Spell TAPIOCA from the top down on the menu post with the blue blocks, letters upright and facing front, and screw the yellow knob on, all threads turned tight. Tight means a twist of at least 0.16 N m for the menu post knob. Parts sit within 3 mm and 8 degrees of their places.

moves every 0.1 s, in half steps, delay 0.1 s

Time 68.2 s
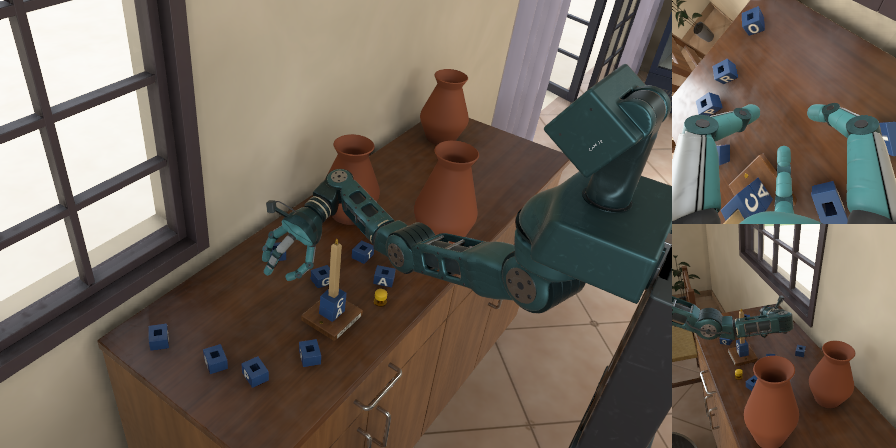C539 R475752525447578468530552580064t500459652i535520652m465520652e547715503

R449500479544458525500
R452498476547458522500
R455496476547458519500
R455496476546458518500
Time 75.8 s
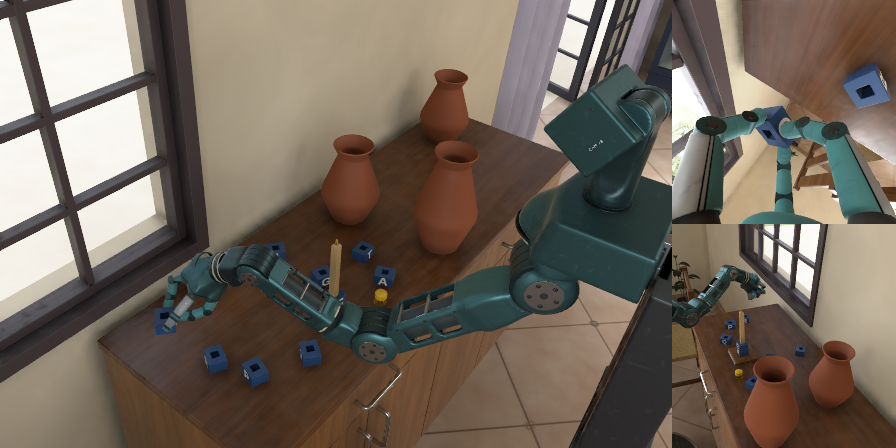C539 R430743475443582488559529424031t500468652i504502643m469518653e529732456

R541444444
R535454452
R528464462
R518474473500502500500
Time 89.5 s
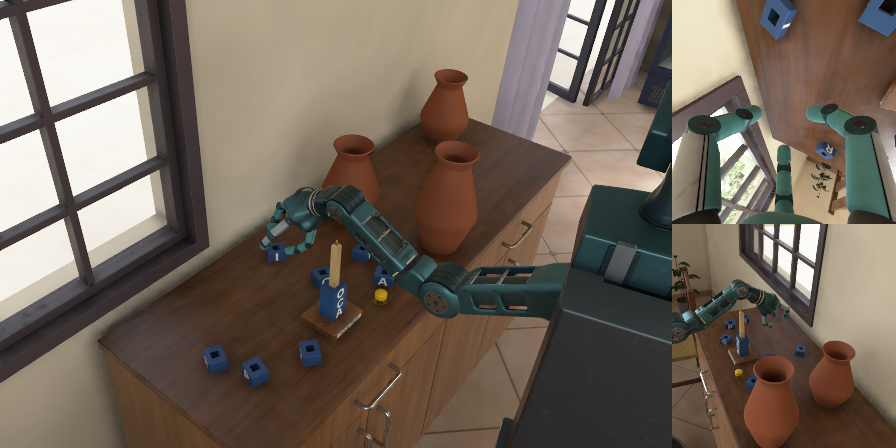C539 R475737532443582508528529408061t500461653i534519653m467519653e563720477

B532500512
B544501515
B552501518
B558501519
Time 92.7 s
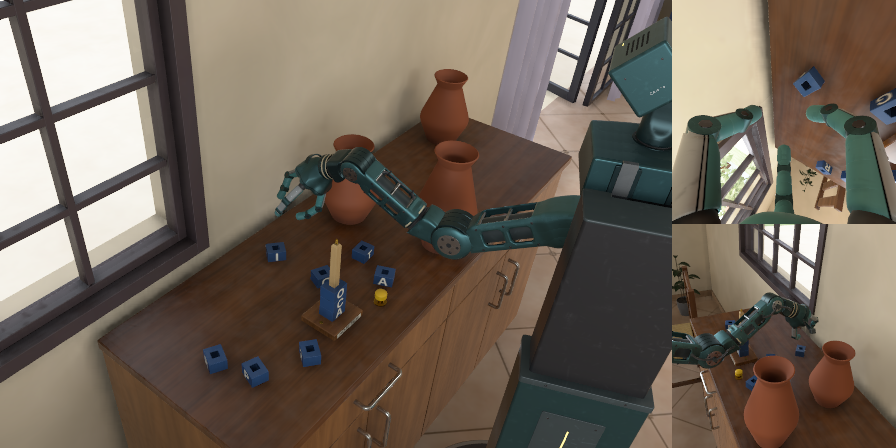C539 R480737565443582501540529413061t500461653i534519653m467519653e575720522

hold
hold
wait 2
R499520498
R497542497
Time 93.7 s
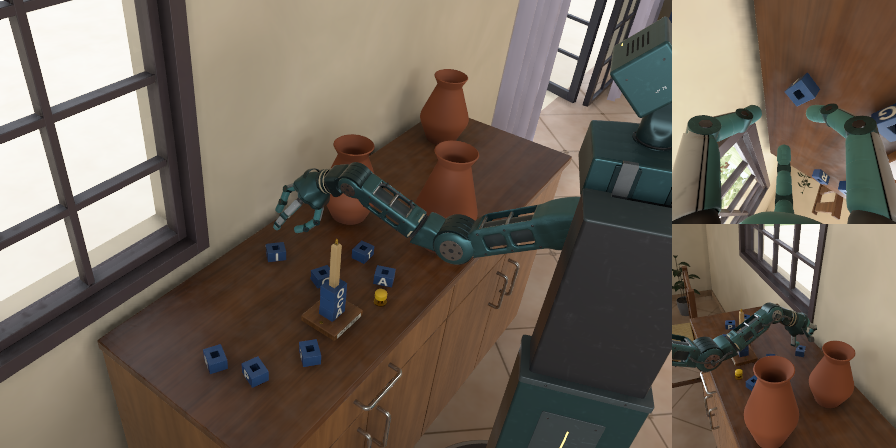C539 R479750564443582500541529413061t500461653i534519653m467519653e577724520

R500542500
R502528499
R502514499
R500504500
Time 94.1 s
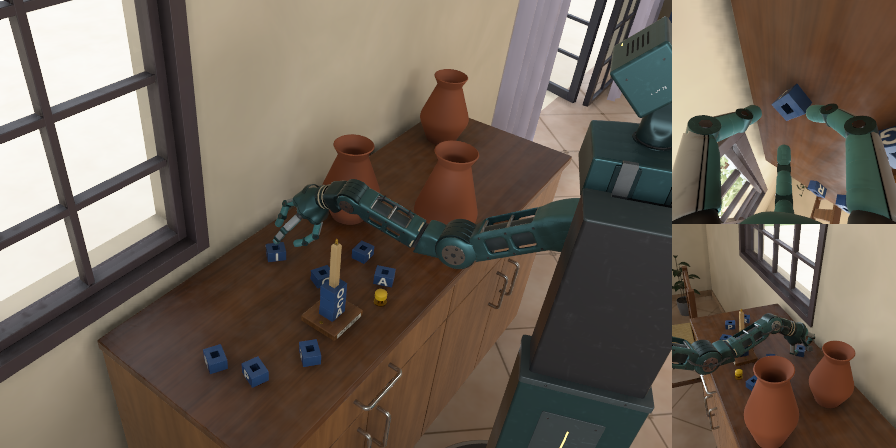C539 R479759564443582500541529413061t500461653i534519653m467519653e578726519

hold
hold
R500520500
R500540500
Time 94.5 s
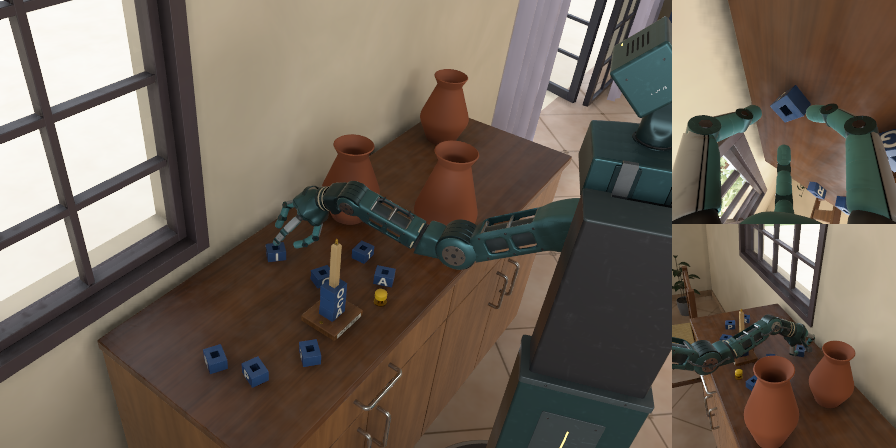C539 R479760564442582500541529413061t500461653i534519653m467519653e578726519

R500546500
R500538500
R500526500
R500518500t500504500i497498500m503498500
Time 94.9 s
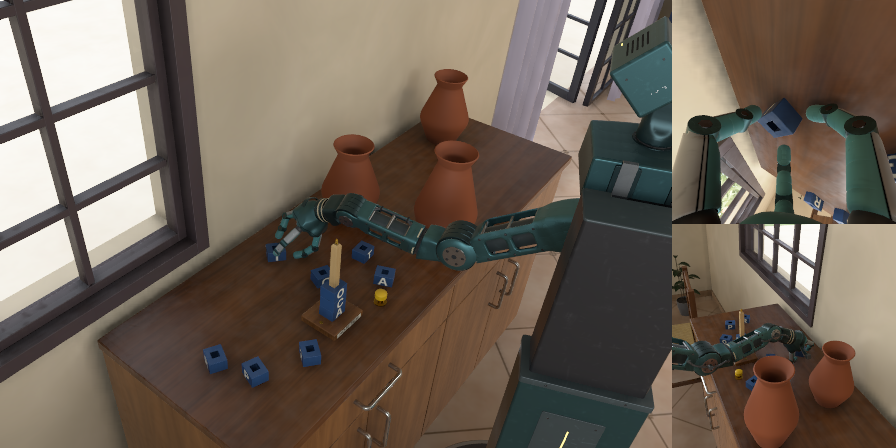C539 R479769564442582500541529413060t500461653i533519652m467519653e578726519

R502518499t500509500i494496501m508495500
R500518500t500513500i491495501m511494500
R498516501t500513500i492495501m511493500
R498512501t500501499i492495501m501500499
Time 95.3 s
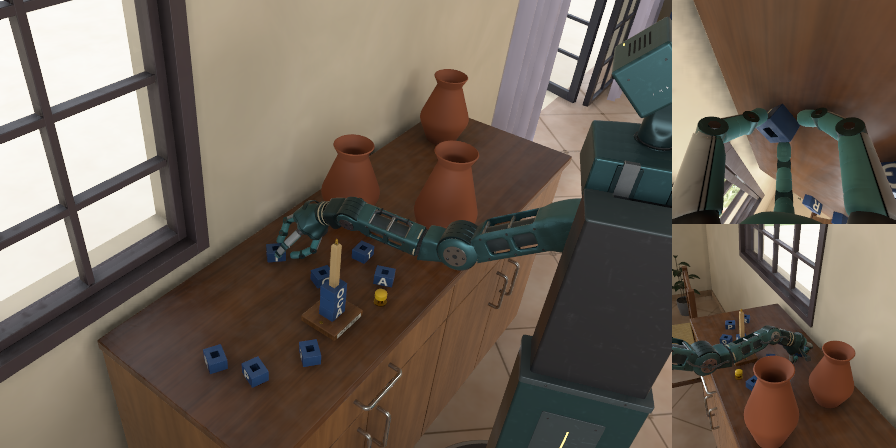C539 R479771564442582500541529413041t500470653i522513651m473516654e578726519

R500510500t500502498m504498498
Rt500511496i497498498m513492495
Rt500519494i493496495m521487491
Rt500522492i485492490m526484488
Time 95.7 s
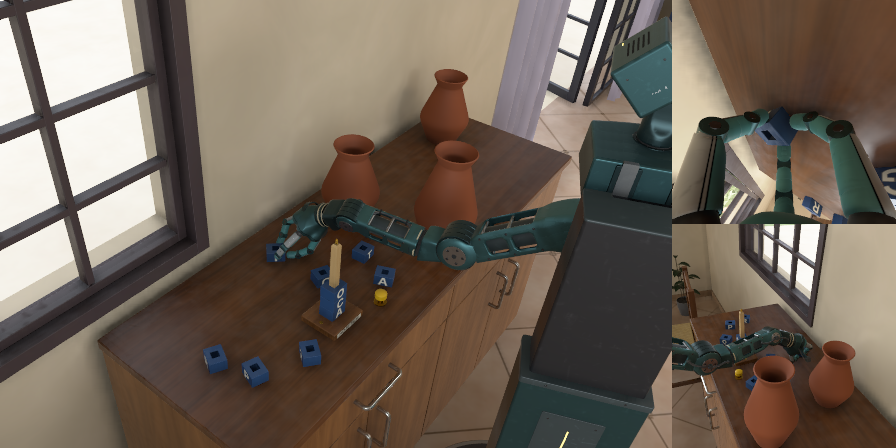C539 R479772564442582500541529413035t500471653i514508651m473515653e578726519

hold
Ri493496495m525485488
R502500499m525485488
R499480498i495497497m525485488
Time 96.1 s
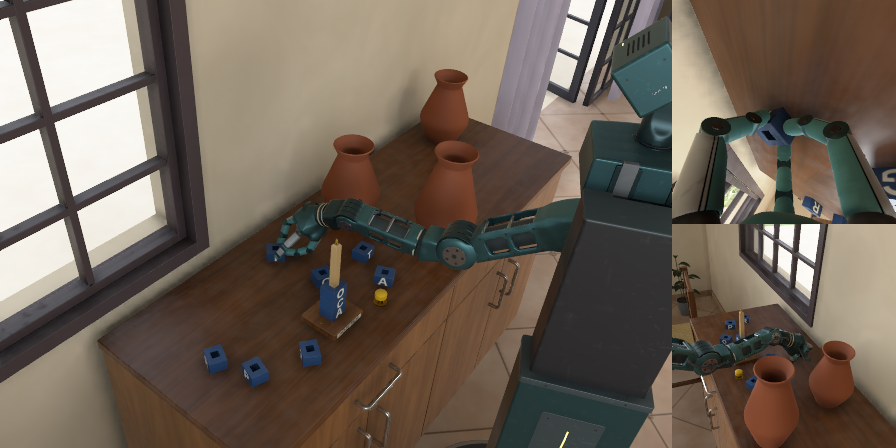C539 R479772564442582500541529413028t500472653i507504646m473515653e578726519

R501454497500498500500
R506428489500494500500t500515495i502501502m519488492
R518416480501490497500m519488492
R527412465501482497500t500516494i500501500m520487491
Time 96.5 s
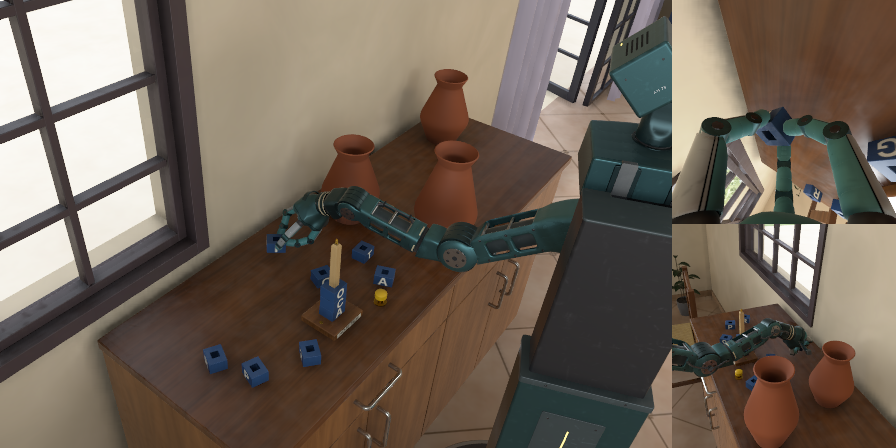C539 R479763563442582499542529414028t500472653i507504646m473515653e579727519

R535414453500476496500t500517493i497499498m523485489
R539416447500472496500t500519492i494497496m525484488
R540420445500470496500t500520492i494497496m526484487
R540420445501470497500m526484487
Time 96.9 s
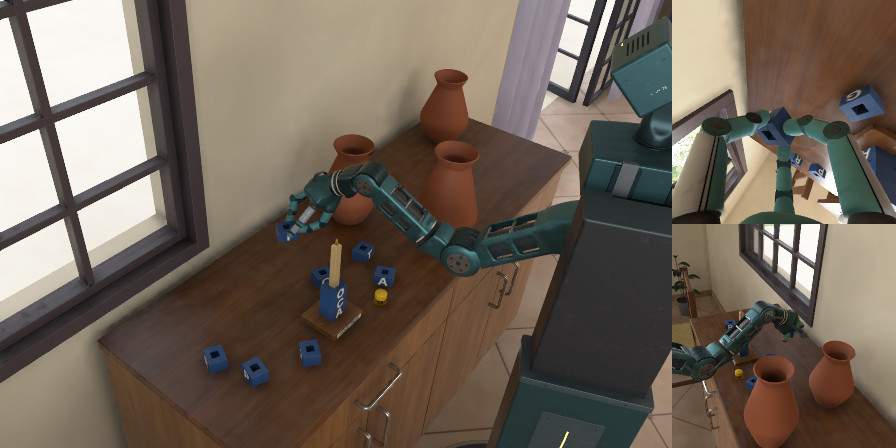C539 R487742552446583490558529424028t500472653i507504646m473515653e581730518

R542420444499470498500i495498497m526484487
R543420441499468498500
R543422441497468499500
R542426440497468499500
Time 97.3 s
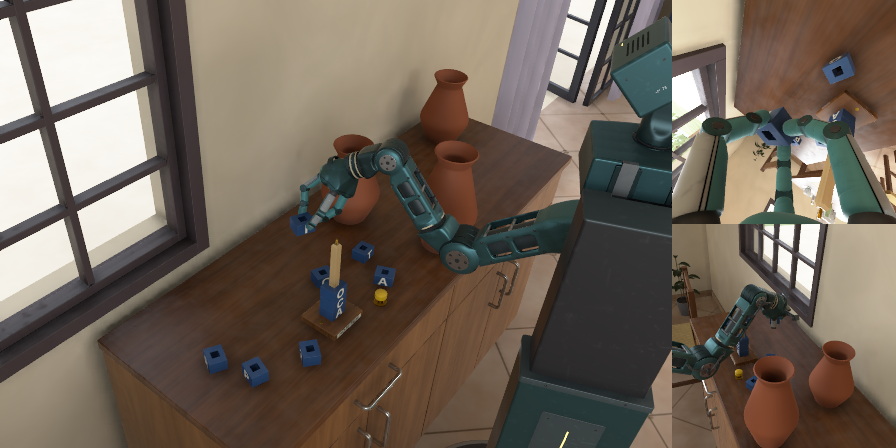C539 R497725539450584479574528439028t500473653i507504645m473515653e581729519

R544430437498468501500
R545440434496468502500
R545452436494472502500
R539466443496476502500i496498498m526484487
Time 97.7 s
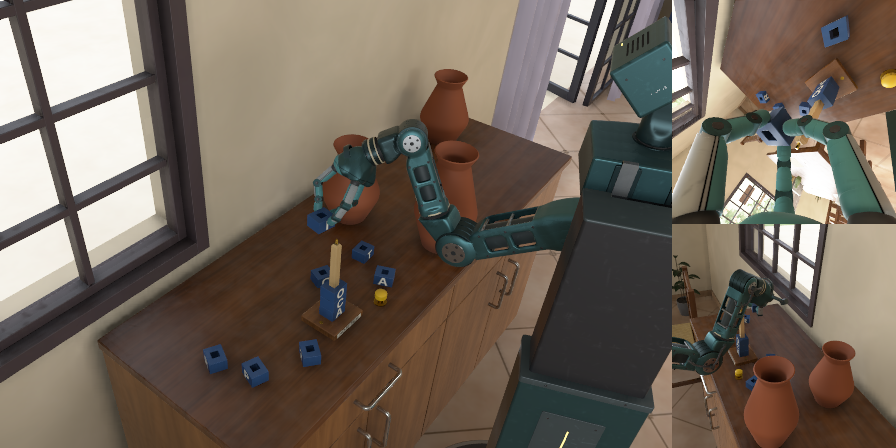C539 R505713527455583468585529455028t500473653i507504645m473515653e578725521

R532482452496480502500
R521498466496486500500
R511510480496492500500t500517493i498500499m522486489
R505508491t500514494i501502501m519487491
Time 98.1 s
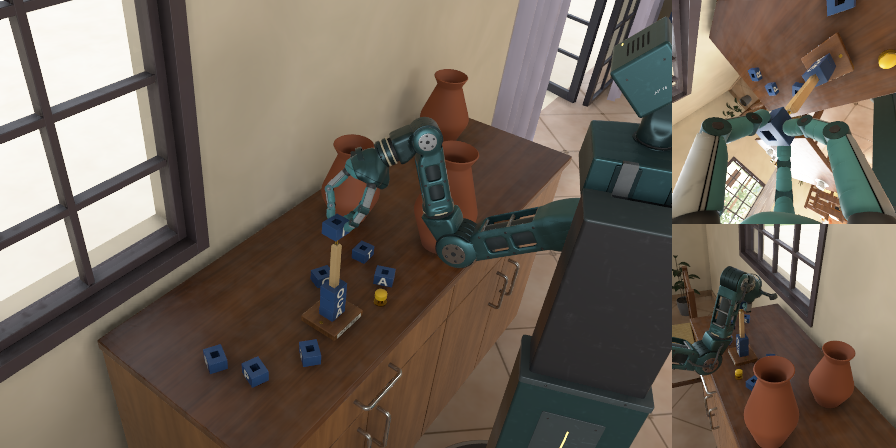C539 R513708516459582460590529467028t500473653i507504646m473515653e578725520

Ri501502501m519487491
R502500499i501502501m519487491
Ri500502501m520487491
R500500500502498499500i499500500m520487491
